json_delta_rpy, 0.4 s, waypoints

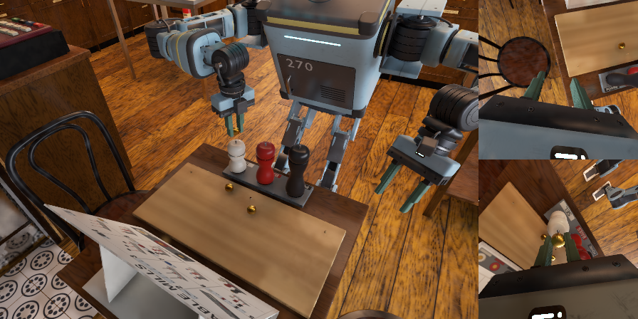R 444 -99 931, 1 0 -100, -92 39 -1, 23. L 503 337 946, 43 -21 -88, -43 -90 0, 50. Base. Camera 1007 301 1430, -61 -43 -66, -54 84 -5

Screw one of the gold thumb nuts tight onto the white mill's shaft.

{"right": {"position": {"x": 0.0, "y": 0.2, "z": -7.8}, "grip": 0.00}, "left": {"position": {"x": -0.1, "y": 0.0, "z": 0.0}}, "base": {"forward": 0.2, "left": 0.1, "turn_left": 0.0}}
